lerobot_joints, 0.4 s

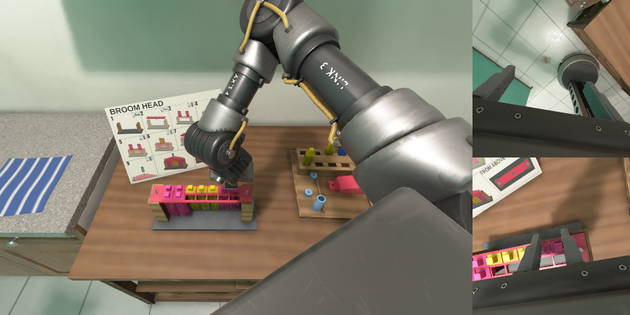R joints 103 10 -135 127 -71 -30 56, 464 -224 198, 40 -23 -89, -51 -86 0, 31. L joints -23 128 23 114 -69 29 134, 420 474 428, 0 0 -100, 0 -100 0, 110. Torso joints 865. Base. Head -30 50. Camera 117 -38 757, 56 -32 -77, -50 -87 0
{"right_j1.pos": 102.8, "right_j2.pos": 10.2, "right_j3.pos": -134.8, "right_j4.pos": 127.2, "right_j5.pos": -70.6, "right_j6.pos": -30.4, "right_j7.pos": 56.3, "right_grip.pos": 28, "left_j1.pos": -23.3, "left_j2.pos": 127.8, "left_j3.pos": 22.6, "left_j4.pos": 113.9, "left_j5.pos": -69.4, "left_j6.pos": 28.7, "left_j7.pos": 134.4, "left_grip.pos": 100, "t1.pos": 865.2, "forward.pos": 0.0, "left.pos": 0.0, "turn_left.pos": 0.0, "pan.pos": -30.0, "tilt.pos": 50.0}

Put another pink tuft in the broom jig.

{"right_j1.pos": 102.2, "right_j2.pos": 27.3, "right_j3.pos": -140.0, "right_j4.pos": 134.6, "right_j5.pos": -70.6, "right_j6.pos": -42.1, "right_j7.pos": 47.4, "right_grip.pos": 28, "left_j1.pos": -23.4, "left_j2.pos": 127.8, "left_j3.pos": 22.7, "left_j4.pos": 114.2, "left_j5.pos": -69.3, "left_j6.pos": 28.5, "left_j7.pos": 134.7, "left_grip.pos": 100, "t1.pos": 866.3, "forward.pos": 0.0, "left.pos": 0.0, "turn_left.pos": 0.0, "pan.pos": -29.9, "tilt.pos": 50.0}
